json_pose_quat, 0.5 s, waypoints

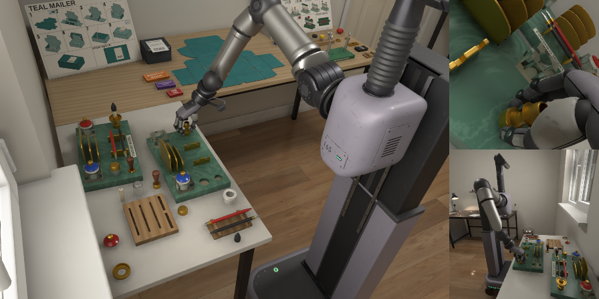R 326 -482 42, 1 -1 -100, 100 -1 1, 18, tips 12 23 105, 21 53 105, 5 54 106, -8 36 47. Base. Camera 686 493 854, -35 -67 -65, -90 42 6
{"arm": {"position": [0.326, -0.482, 0.042], "rotation": [0.006, 0.711, 0.704, 0.000], "gripper": 0.018, "thumb": [0.012, 0.023, 0.105], "index": [0.021, 0.053, 0.105], "middle": [0.005, 0.054, 0.106], "ring": [-0.008, 0.036, 0.047]}, "base": [0.000, 0.000, 0.000]}

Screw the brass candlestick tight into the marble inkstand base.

{"arm": {"position": [0.325, -0.482, 0.042], "rotation": [0.001, 0.883, 0.469, -0.002], "gripper": 0.004, "thumb": [0.014, 0.045, 0.097], "index": [0.019, 0.044, 0.102], "middle": [0.005, 0.043, 0.101], "ring": [-0.008, 0.035, 0.048]}}
